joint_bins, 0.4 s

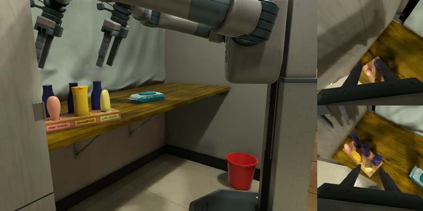R joints 103 3 -88 96 -101 95 98, 609 100 990, 41 -4 -91, -9 -100 0, 70. L joints 105 29 -98 74 -97 84 -115, 804 245 989, 34 14 -93, 35 -94 -1, 60. Torso joints 598. Base. Camera 205 998 1025, 20 -96 -22, -98 -20 -1

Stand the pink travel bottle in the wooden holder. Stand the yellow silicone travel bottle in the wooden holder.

done
